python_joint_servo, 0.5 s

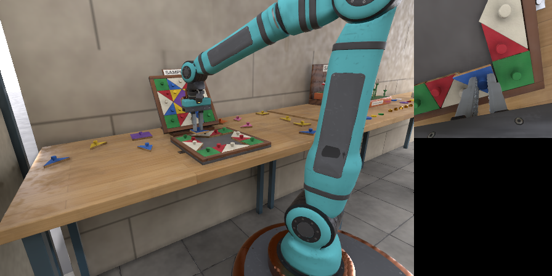R joints -10 -10 120 0 70 25, 529 80 61, 0 0 -100, 26 96 0, 15. Camera -183 603 286, 75 -60 -29, -63 -77 -4
arm.servo_j([-0.171, -0.171, 2.095, -0.001, 1.217, 0.437])
arm.gripper.move(0.015)

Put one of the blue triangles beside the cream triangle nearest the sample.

arm.servo_j([-0.168, -0.161, 2.112, -0.001, 1.192, 0.443])
arm.gripper.move(0.012)
